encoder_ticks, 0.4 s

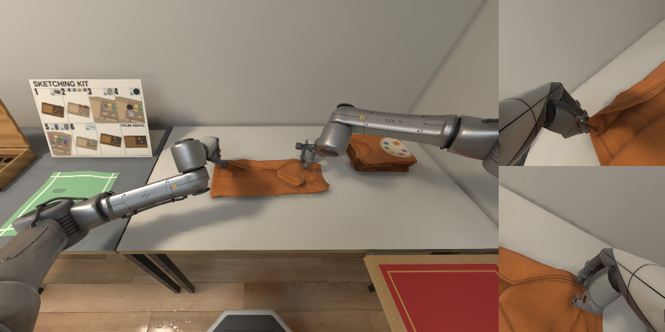R joints 70 60 -78 98 -130 58 -102, 666 -218 21, 1 9 -100, 99 -17 0, 22, tips 15 32 134, 25 70 135, 6 70 136, -11 70 132. L joints 41 42 -57 118 9 -77 70, 655 127 51, 26 -2 -97, -96 9 -26, 0, tips 17 -42 136, 25 -55 136, 6 -52 136, -11 -51 132. Torso joints 640. Base. Head 0 46. Camera 135 0 560, 69 0 -72, 0 -100 0
2849,2736,1156,3164,572,2708,886,22,15,32,134,25,70,135,6,70,136,-11,70,132,2517,2528,1403,3388,2153,1169,2843,0,17,-42,136,25,-55,136,6,-52,136,-11,-51,132,640,0,0,2048,2049,2573

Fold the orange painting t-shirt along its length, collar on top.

2848,2735,1155,3163,571,2706,887,23,15,31,135,25,70,135,7,72,136,-11,69,132,2490,2539,1391,3411,2089,1179,2870,0,20,-62,128,22,-43,131,6,-46,133,-11,-52,132,640,0,0,2048,2049,2572
